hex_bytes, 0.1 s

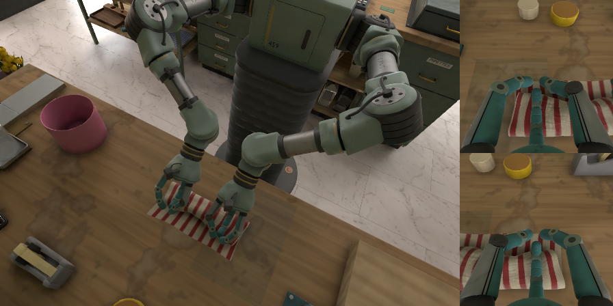R -114 657 256, -35 67 -65, -60 37 71, 15, tips 0 -15 146, 13 8 146, -13 8 147. L 22 655 183, -36 67 -65, -92 -38 12, 14, tips 0 15 146, 13 -8 146, -13 -7 146. Base. Camera 1619, 6 83 55, 100 -7 0

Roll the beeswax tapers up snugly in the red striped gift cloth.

7D38197E27AC76A801E668008008008008008008008008007D67E77E284377B7F6E60800800800800800800800800800800800800
